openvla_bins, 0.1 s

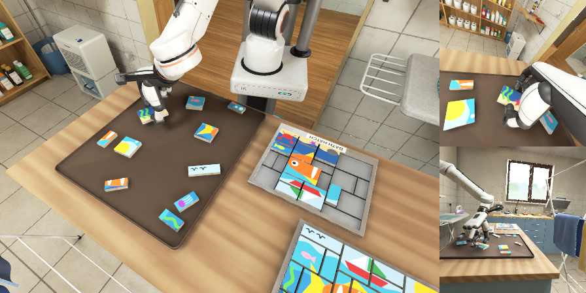R -209 -102 723, -15 68 72, -48 -69 55, 27, tips 24 33 156, 24 99 156, 9 62 91, -14 58 81, -31 59 74. Base. Camera 526, 0 -63 -78

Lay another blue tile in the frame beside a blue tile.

137 127 123 128 123 121 23 128 128 128 128 128 129 128 129 127 128 128 128 128 128 128 128 128 128
